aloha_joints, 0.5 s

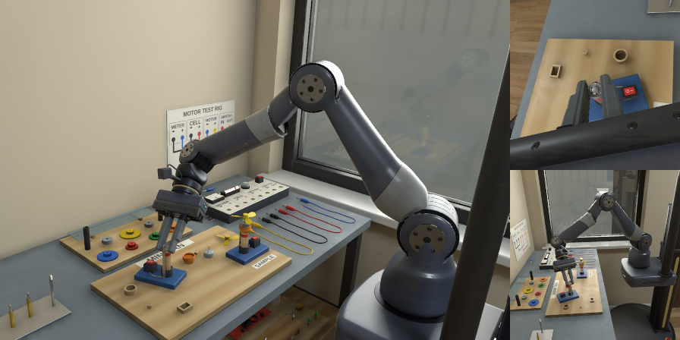R joints -17 50 72 49 72 64, 510 303 100, -26 67 -70, 93 36 0, 17. Torso joints 463. Base. Camera -148 860 586, 57 -75 -33, -78 -62 6
[-0.293, 0.868, 1.249, 0.852, 1.250, 1.117, 0.15, 0.463, 0.000, 0.000, 0.000]

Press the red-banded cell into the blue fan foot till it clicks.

[-0.294, 0.884, 1.259, 0.859, 1.231, 1.095, 0.00, 0.463, 0.000, 0.000, 0.000]
